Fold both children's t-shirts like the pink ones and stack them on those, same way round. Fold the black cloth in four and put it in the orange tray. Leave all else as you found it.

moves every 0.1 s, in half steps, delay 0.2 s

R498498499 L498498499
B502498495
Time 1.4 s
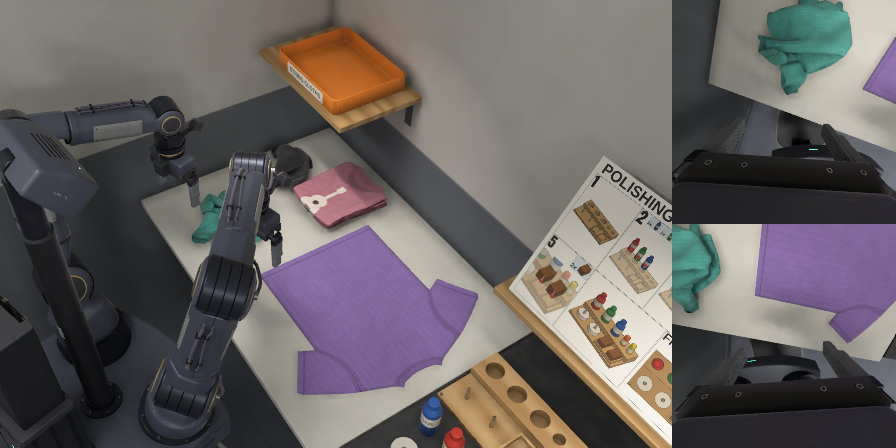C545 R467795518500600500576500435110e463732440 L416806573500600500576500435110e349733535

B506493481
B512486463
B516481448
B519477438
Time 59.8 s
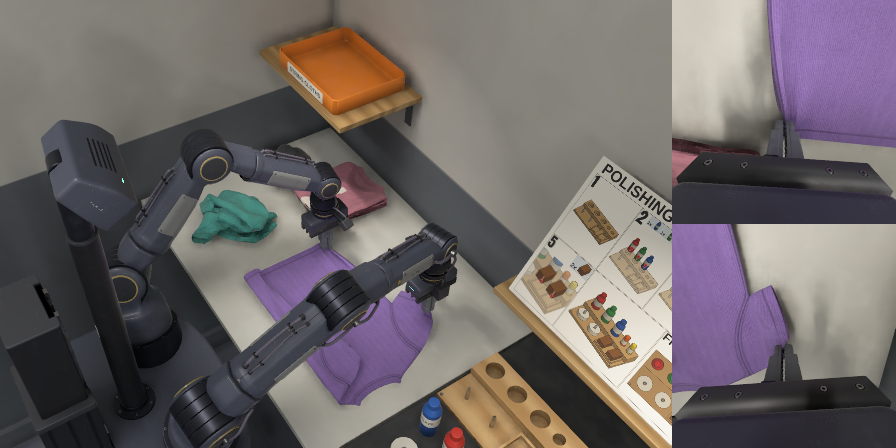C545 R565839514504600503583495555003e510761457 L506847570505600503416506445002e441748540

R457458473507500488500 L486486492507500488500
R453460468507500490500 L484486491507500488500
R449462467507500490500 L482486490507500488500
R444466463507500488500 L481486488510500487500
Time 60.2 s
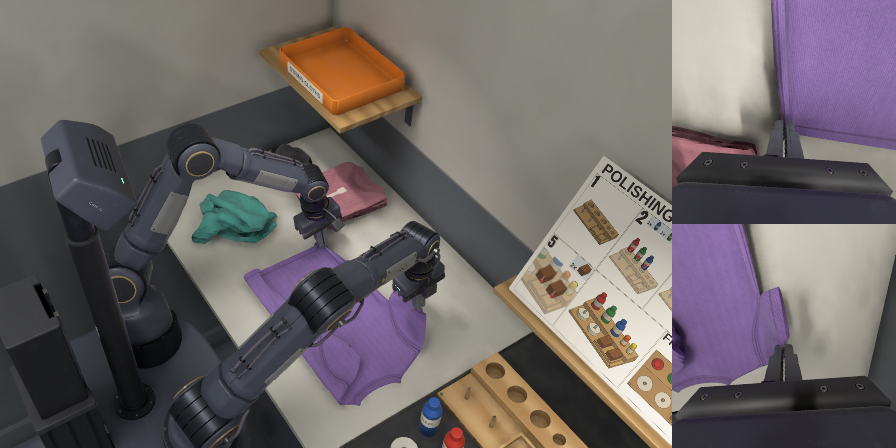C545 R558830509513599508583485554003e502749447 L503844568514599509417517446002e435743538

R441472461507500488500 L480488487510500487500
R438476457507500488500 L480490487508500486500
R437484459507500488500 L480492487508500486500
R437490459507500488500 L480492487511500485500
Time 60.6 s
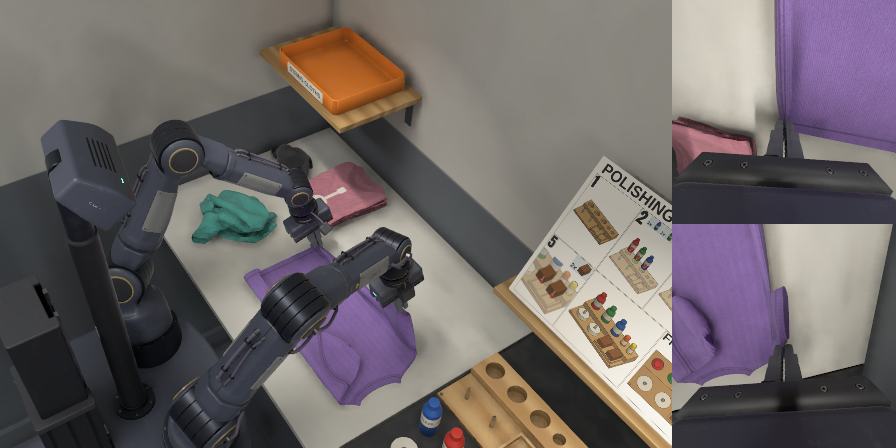C545 R547823501521597513581475553003e490739435 L500842566523596515419528448002e428738534

R438498462509500489500 L480494487510500487500
R443504462509500489500 L481498489508500486500
R445510465507500488500 L482500490508500486500
R451516468507500488500 L485500489508500486500
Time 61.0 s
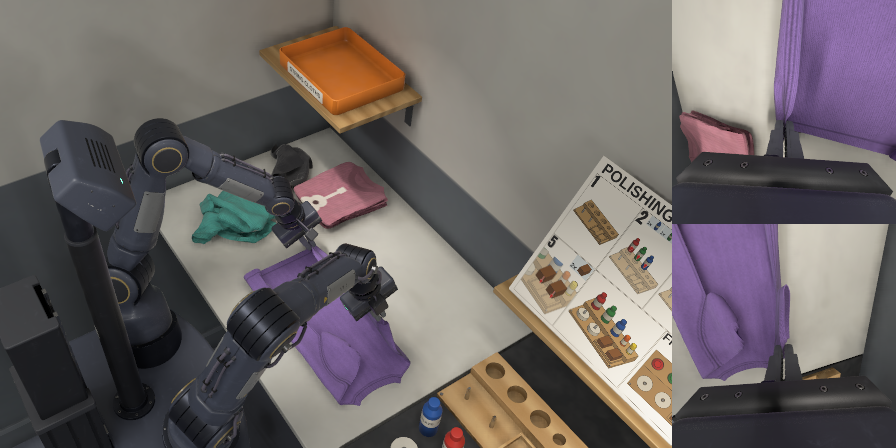C545 R534821493529594519578465551003e478733422 L496840563533592521423539450002e421734530

R456522472507500490500 L487502490507498488500
R463524475507500490500 L486504492507498488500
R468526479507500490500 L487506494507500488500
R473528482507500490500 L490506493507500490500
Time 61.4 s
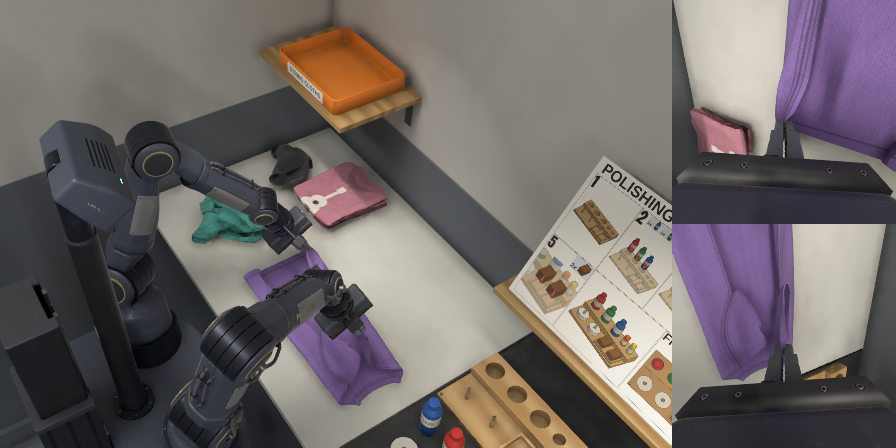C545 R523825486538589525575455549003e469732411 L492841561542587527428550452002e419732523

R480530487506500492500 L493506495507500490500
R482530490506500492500 L495506498508500491500
R486528492504500491500 L495506498506500492500
R490528493504500491500 L495506498506500492500
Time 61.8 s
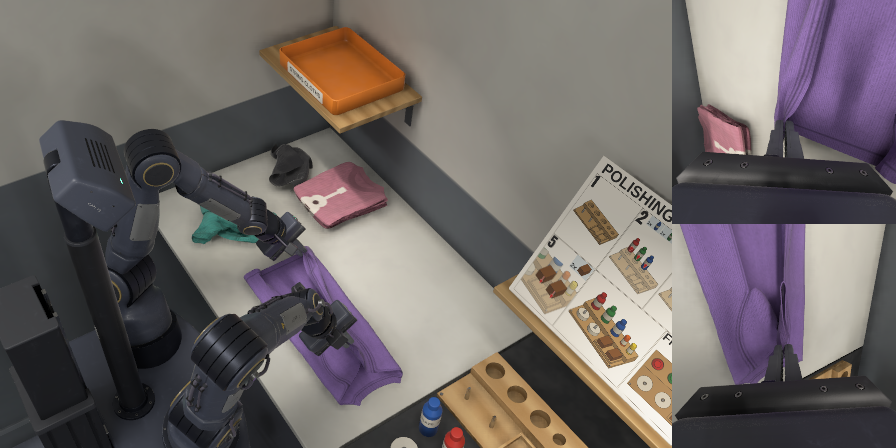C545 R518831482543586528572448547003e468732409 L491842560548582531432557454002e420732518

R495526498505500493500 L497504501505500493500
R498522499504500495500 L498504499504500495500
R498512499 L498502499502500496500
R498502499501500498500
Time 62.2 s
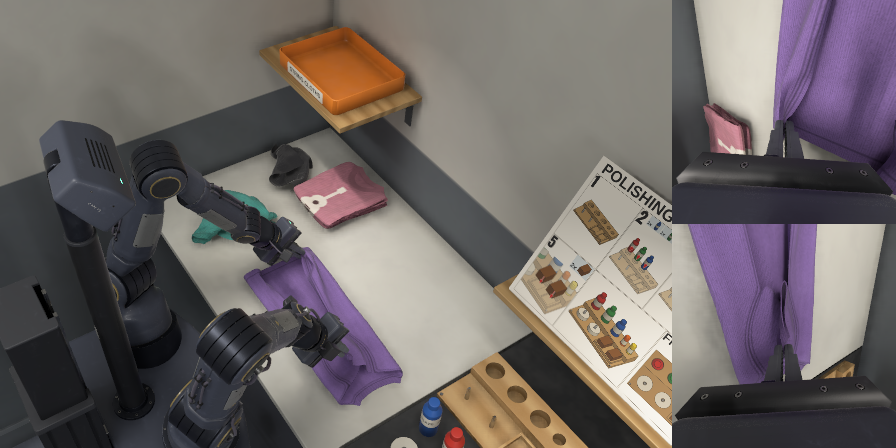C545 R516837481548582531568443545003e470732412 L490844560552578534435563457002e424734512

L497498501501500498500
hold
L498500499
hold
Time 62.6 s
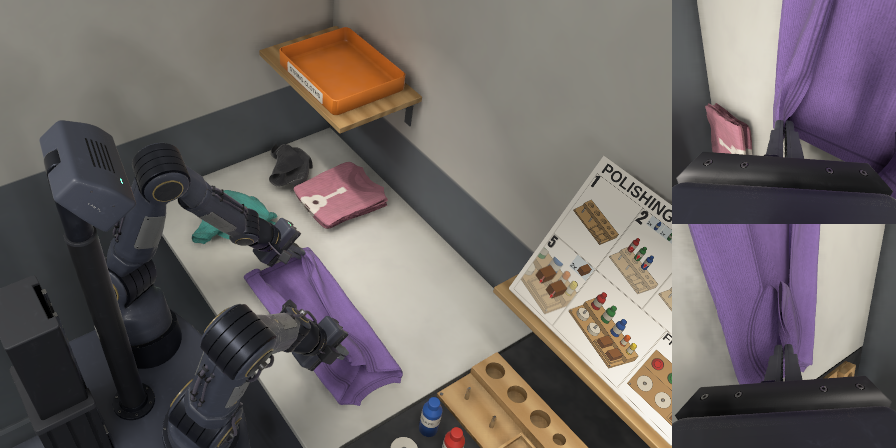C545 R516839481549581532568442545003e471732413 L490844560554577535436564458002e425734511

hold
R497498501
hold
hold
hold
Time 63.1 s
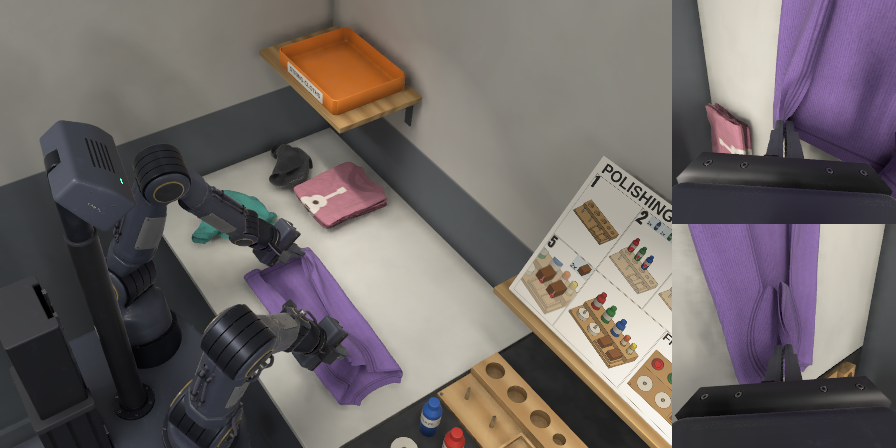C545 R516839481549581532568442545003e471732413 L490844560554577535436564458002e426734511

hold
R498502499 L495500498
R496506498 L490502493
R495508498 L490504493
R493506497 L492504494
L491502496
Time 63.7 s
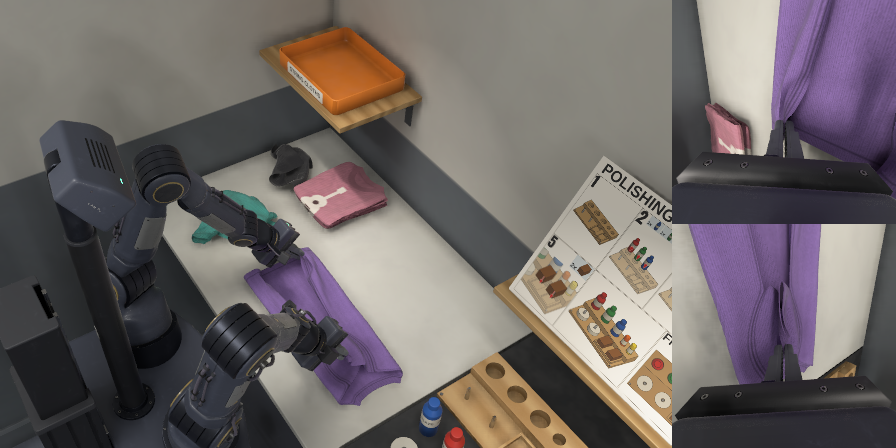C545 R516839481549581532568442545003e472732414 L489845559554577535436564458002e425734510

R496500498501500498510 L493500497500500500510
R496500498501500498506 L495500498500500500506
R498500499500500500500
R498498499 L498498499
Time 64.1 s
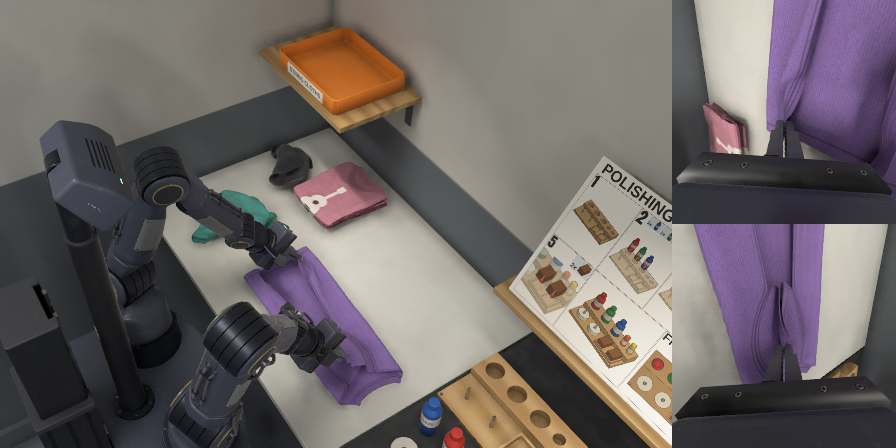C545 R515841481549581532568441545003e472732415 L488845558554577535436564458002e425734509

hold
hold
R498498499500500500497
hold
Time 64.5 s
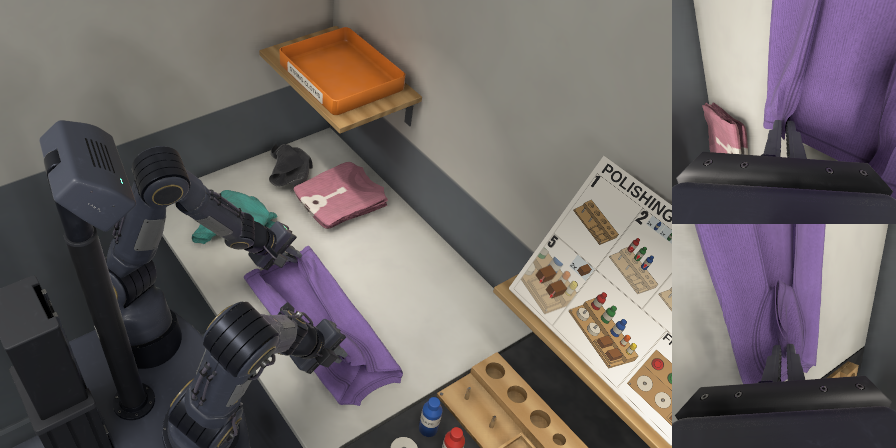C545 R515841481549581532568441545008e472732415 L488845558554577535436564458007e425734509

R498498499500500500505
hold
hold
hold
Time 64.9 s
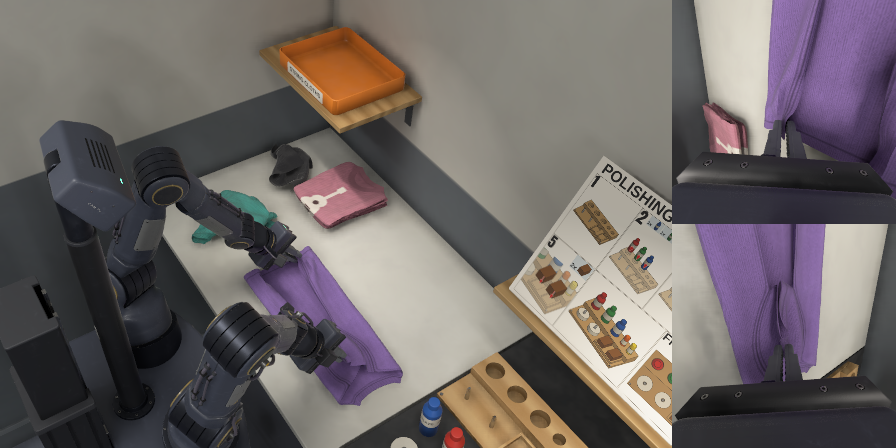C545 R515841481549581532568442545003e472732414 L488845558554577535436564458007e425734509

hold
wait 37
R498500499500500500506 L498498499500500500506
R498498499
R498498499500500500513 L498496499500500500513
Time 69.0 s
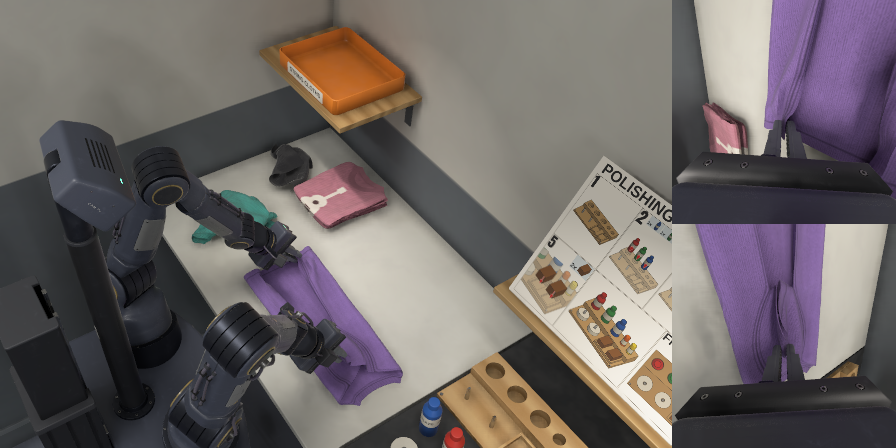C545 R515840481549581532568441545007e472732414 L488845558554577535436564458007e425734509

hold
R497496501 L497496501
hold
R498498499
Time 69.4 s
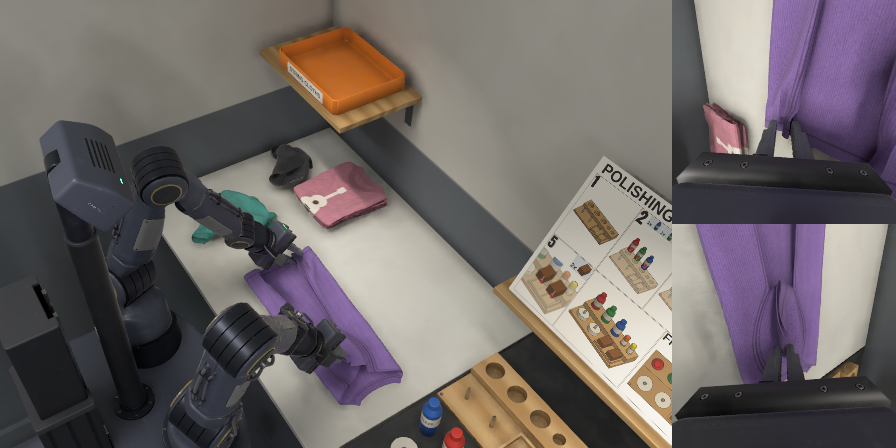C545 R515840480549581532568442545007e472732414 L488845558554577535436564458020e425734509

hold
hold
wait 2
R496498498499500502500 L495498496
R493498497496500505503 L492496494500500500503
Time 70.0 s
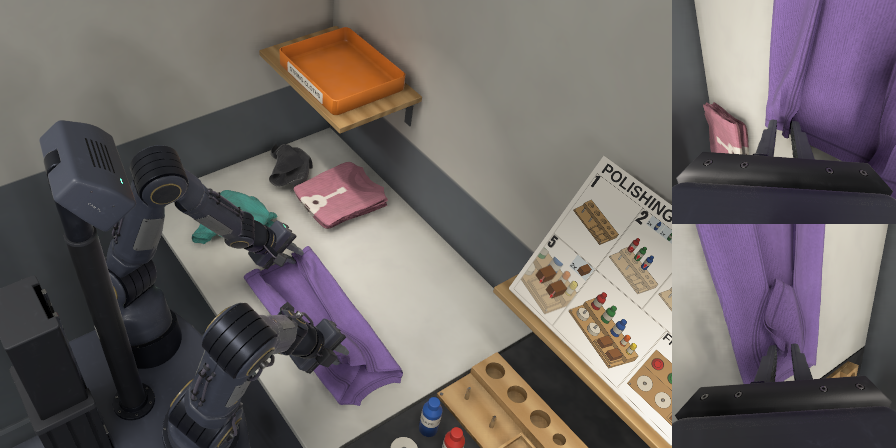C545 R515840480549581532568442545020e472732414 L488845558554577535436564458020e425734509

R486496492495500507500 L486492492
R482494490494500508504 L481490489500500500504
R480494487494500508500 L476490485
R478494486494500508505 L474488484
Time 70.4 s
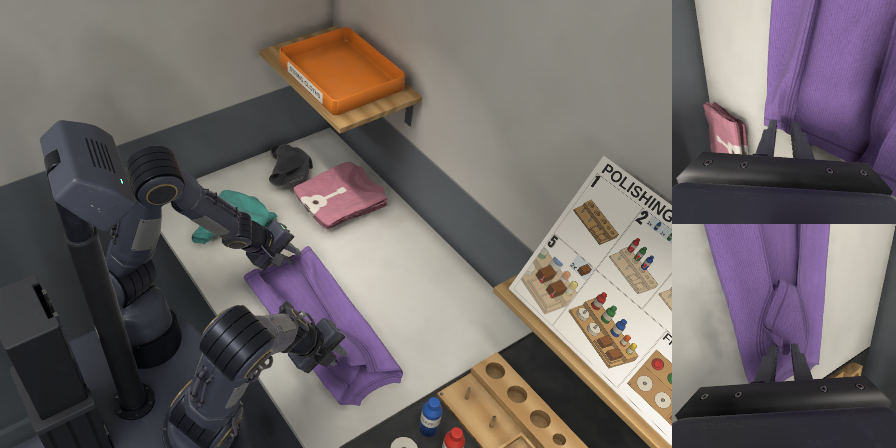C545 R513840479546584530570445546020e471732413 L486844557554577535436564458023e423733508

R477492483494500508500 L474486484
R476490485495500507500 L474484484
R481490489495500507500 L476484485
R483490488494500508504 L480482487500500500505
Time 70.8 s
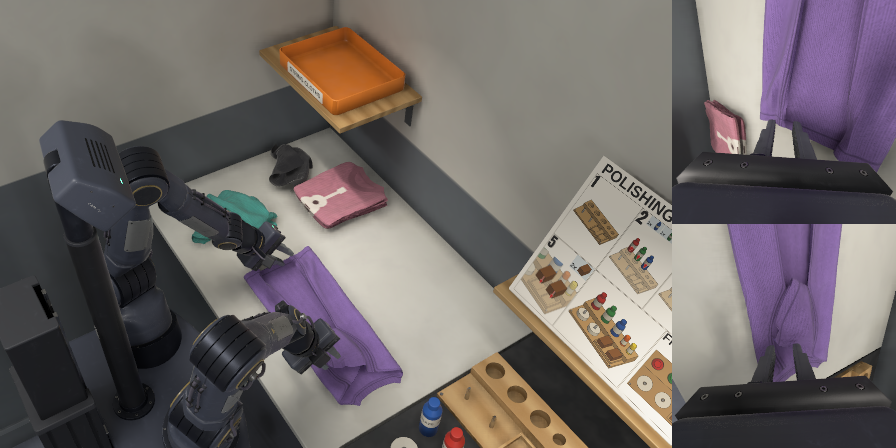C545 R509838476540588526573452548025e468732408 L481841553554577535436564458024e417731505

R489486491493500512500 L485480489496500505500
R491482492492500514500 L488476488493500512507
R492476494491500516500 L490472487491500516500
R493470490488500517505 L493468486488500517510
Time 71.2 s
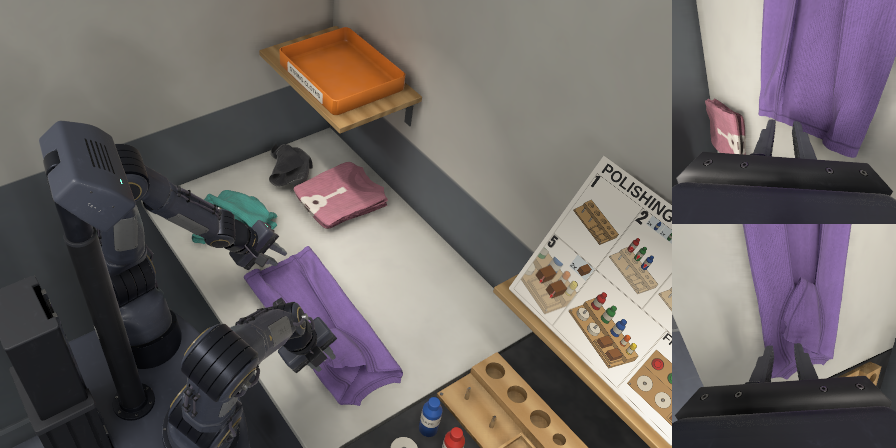C545 R506836474534591522576460550029e465733405 L477837551552579533434562457024e408729504

R495464491488500517500 L496466485488500517500
R497466492490500513500 L497468486491500516500
R498476495494500508500 L500478491
L499490497
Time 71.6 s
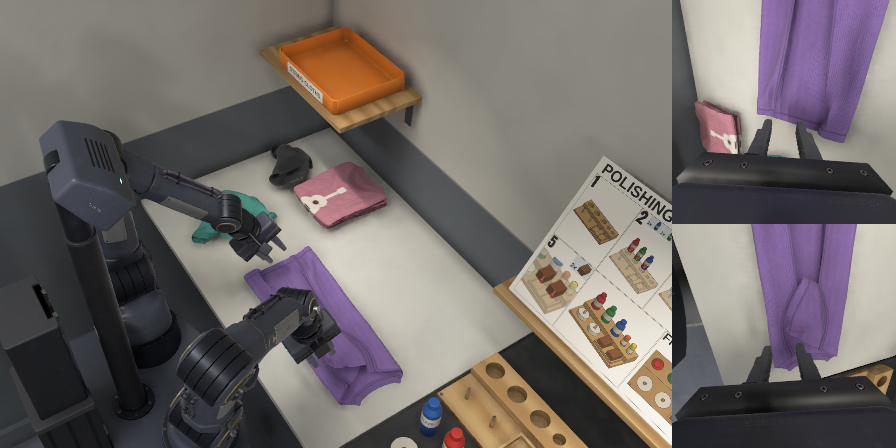C545 R505830473523596515580473553034e464733403 L476831548542587527427550452034e397728512

L498498499
hold
R501500503500498500500 L496500500497498501500
R515500526496488500500 L485500500491486500500e495500496
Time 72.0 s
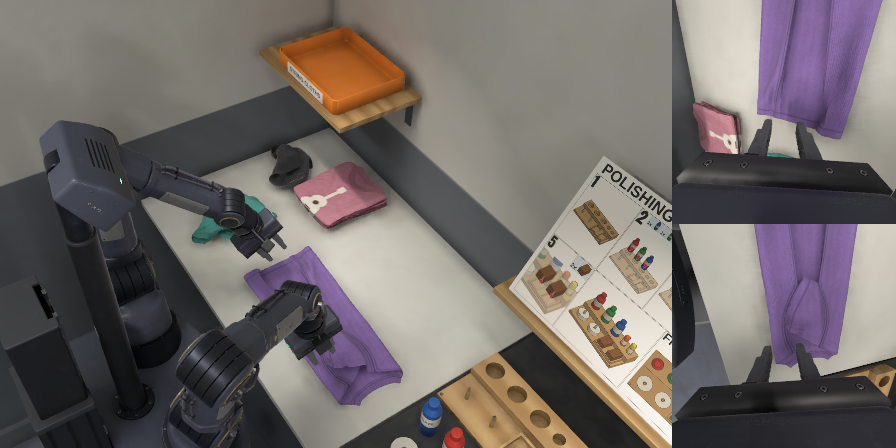C545 R505828472520597513581476553034e463733402 L476829547540588526426547452034e394728514

R530498552491476500500 L476500500484472502500
R535500565490470502500 L472502499481466503500
R531500568490468502503 L470502498479464502503
R526498566491470500500 L471502496479464502500
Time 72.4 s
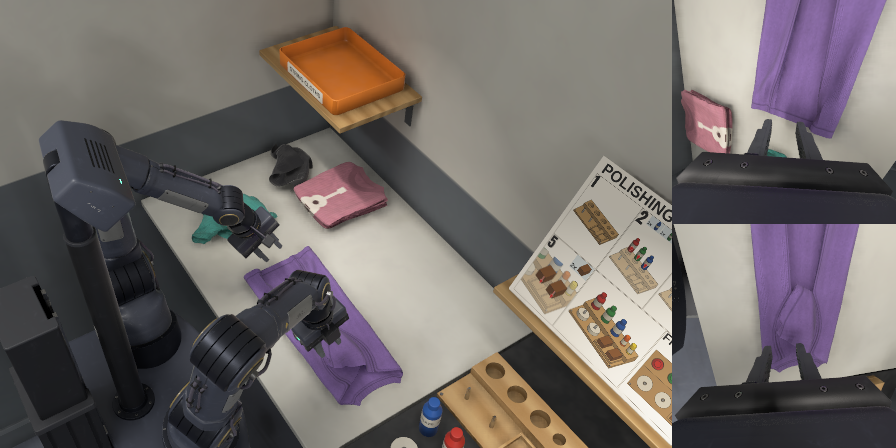C545 R509828479518598511574479564034e468732409 L473829547535591524433542439034e393728514

R523498567491470500500 L472502499481464503500
R517498566491470500500e530508570 L477502498481466503500
R512498568489468500500 L479504497479466502500
R505498568489468500500 L481504498479464502500
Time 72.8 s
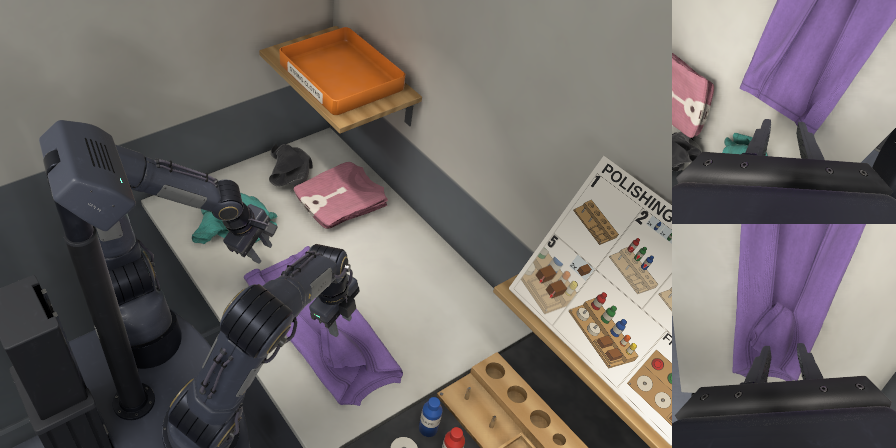C545 R515828494514599508558485580037e477733424 L467830547528594519451531418037e391728514

R502500566490470502500 L484504497481464505500
R497500562490470502500 L488504497481466505500
R491498561491470500500 L493506497481466503500
R483500564493470501500 L495506498483466504500
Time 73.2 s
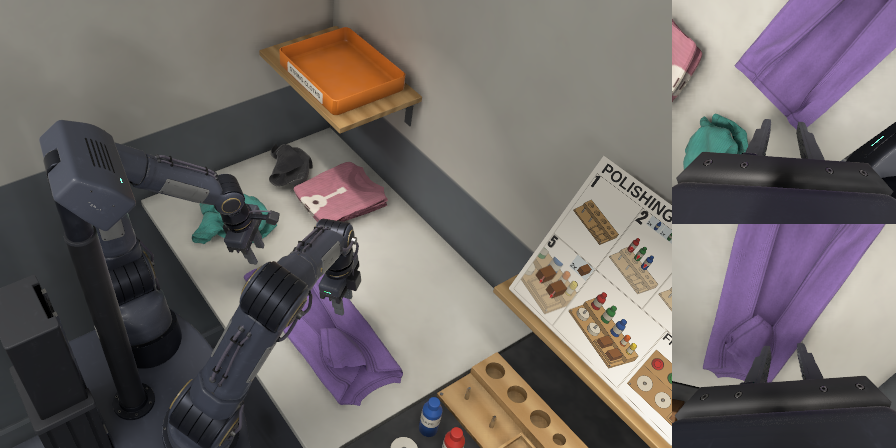C545 R516828510512599502536494593037e484737442 L463831546521597510477515404037e393728515

R477502568492468503500 L497508497487468505500
R470504574492468503500 L500510496489468506500e539502480
R465504581492468503500 L501514494489468506500e542504479
R461506583493468506500 L501516494489468506500e541504485
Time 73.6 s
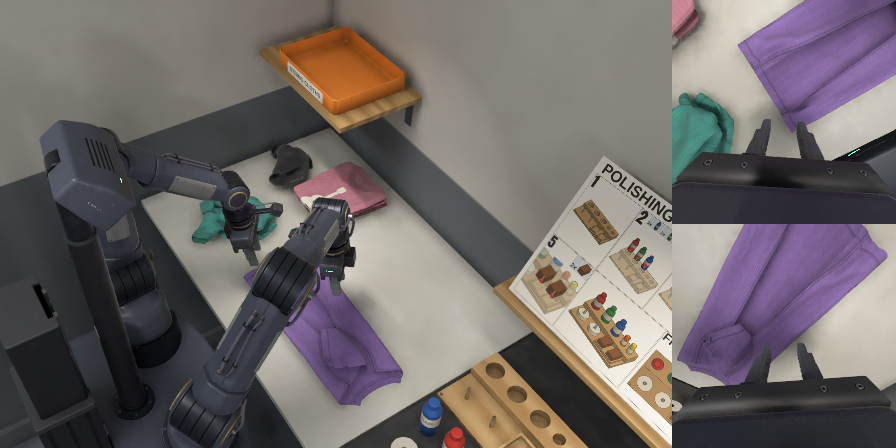C545 R512828522510599499516500599037e487740451 L463833546517598505498505400037e397728514

R459510584493468506500 L501516494489468506500e542506490
R459512578494468504500 L501514494489470506500e539506491
R459512574492468503500 L501514492486470507500
R466510564492468503500 L501514494487468505500
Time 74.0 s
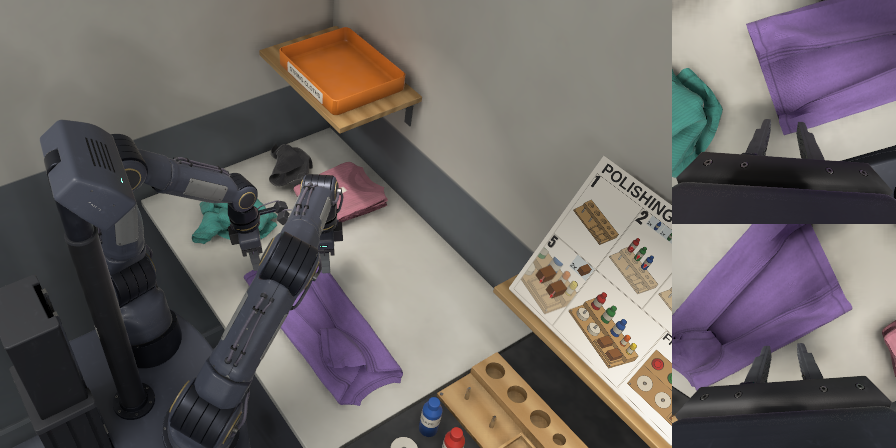C545 R504830541507600495492505600037e488748467 L463836545512599500522497403037e405729510

R469512552494468504500 L501512494489468506500
R471514542497470503500 L501508494489468506500
R476516535497474503500 L502504496489470506500
R478518530497478501500 L501502498494482504500
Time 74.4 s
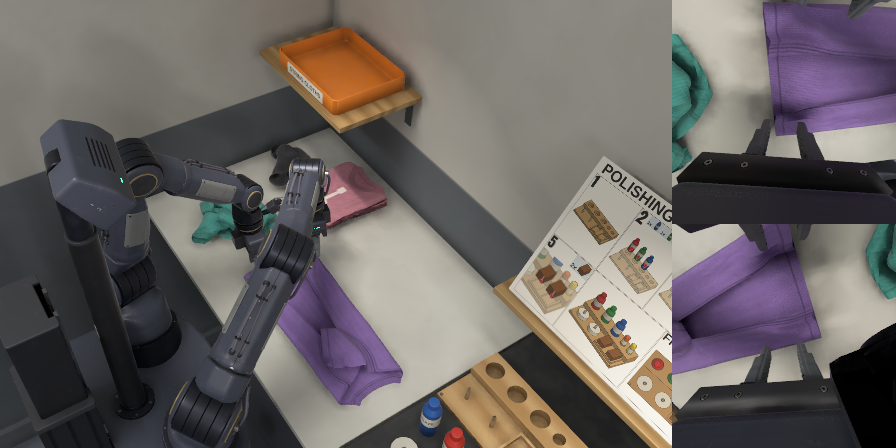C545 R497833554506599491469510594037e485757481 L464839544508599493544490411037e413730509

R481520524497478501500
R483522519497478501500 L499498497500500500500
R485522513499478502500
R490514507500486500500 L498498499
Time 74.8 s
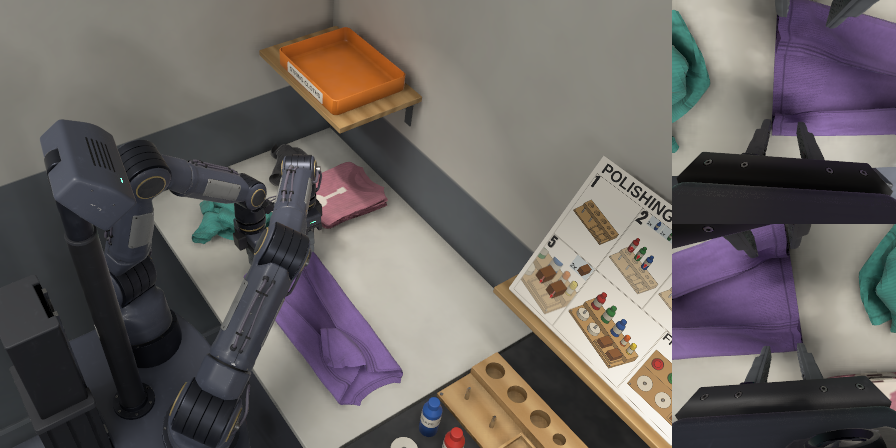C545 R493837560506599489453512587037e483763489 L464840544507599490554488417037e416731509

hold
hold
hold
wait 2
R502498496
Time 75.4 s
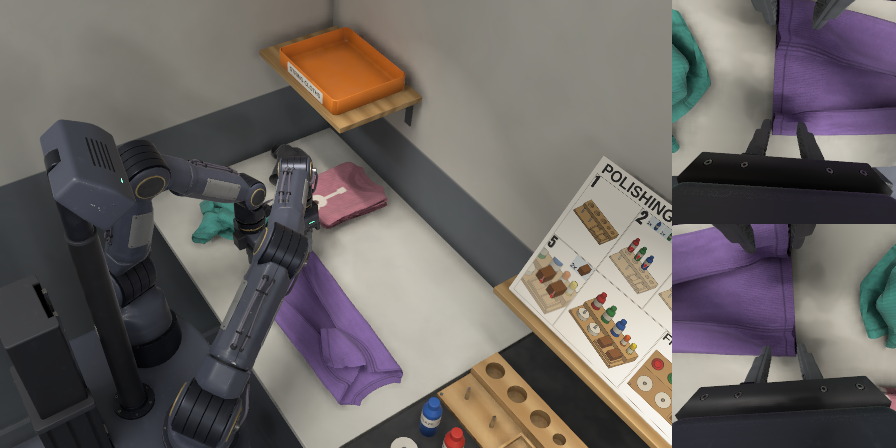C545 R491840561507599490446512583037e483766491 L464840544507599490554488417037e416731509

hold
hold
hold
R499512497 L497510497
R499524497 L493522495
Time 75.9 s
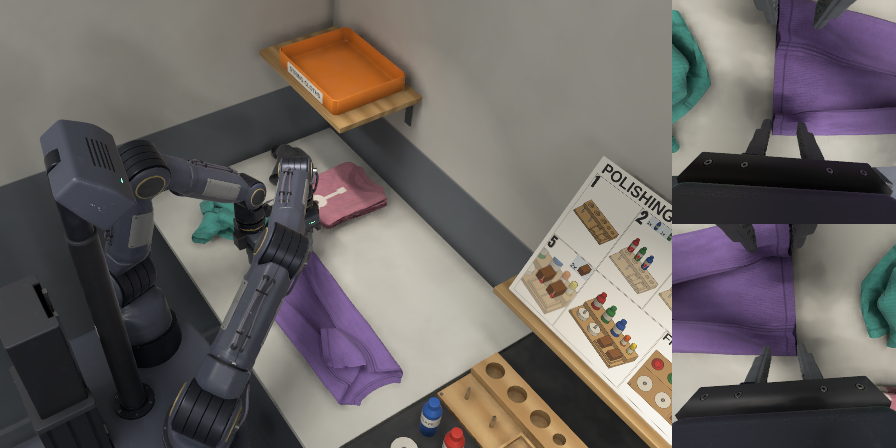C545 R492840561507599490446512583037e483766491 L464840544507599490554488417037e416731509

R499528497 L493528495
R499522497 L495524496
R499520497 L495520496
R501516498 L497516497
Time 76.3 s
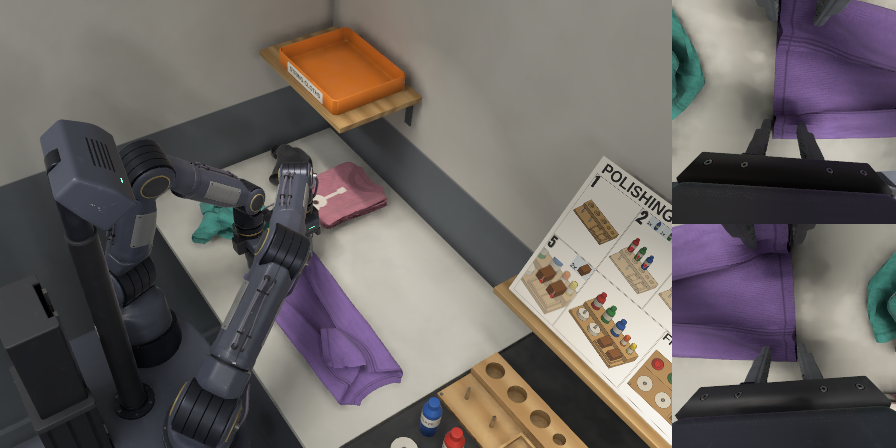C545 R492845561507599490446513583037e483767491 L463844543507599490554488417037e418731510

R500512500 L497514497
R498510499 L499510497
R498510499 L499508497
R499508497 L499508497
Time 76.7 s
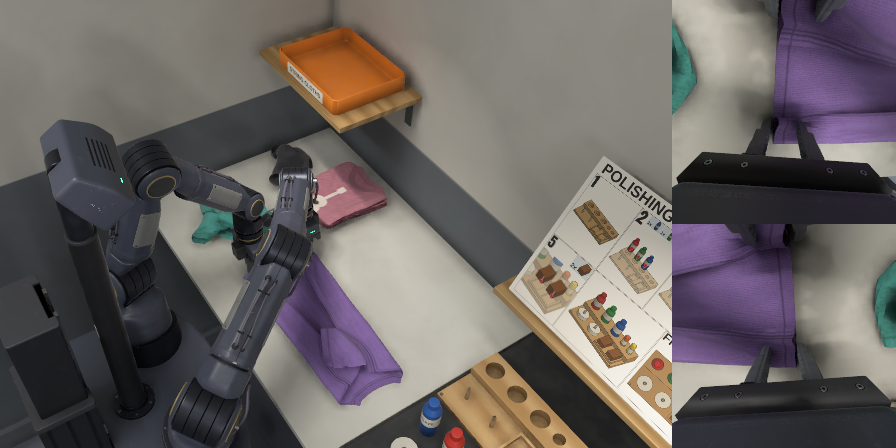C545 R492848561507599490446513583037e484768492 L463848543507599490554488417037e421732511

R499506497 L499506497
L500504500
R499506497
hold
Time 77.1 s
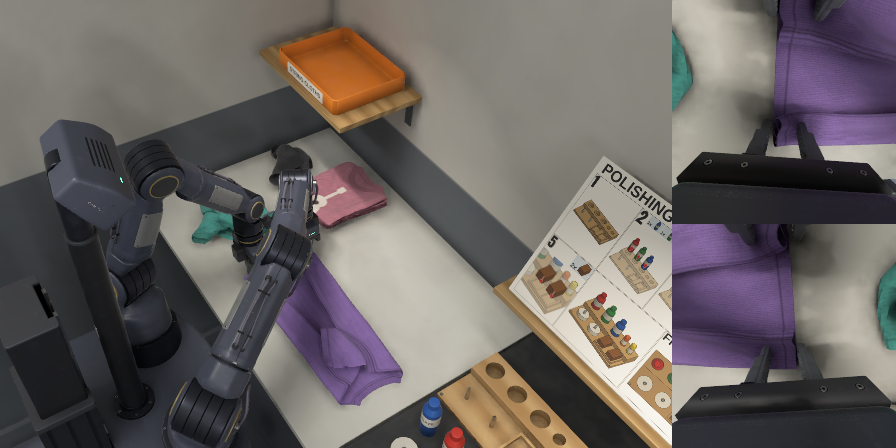C545 R492849561507599490446512583037e484768492 L463849543507599490554488417037e422733512

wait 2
R500506496498500499495 L501504498498500499495
R502506495498500499490 L502504495498500499489e507504494
R503506493 L503504493e508504492
R505506489500500500490 L504504491501500498482e506502496
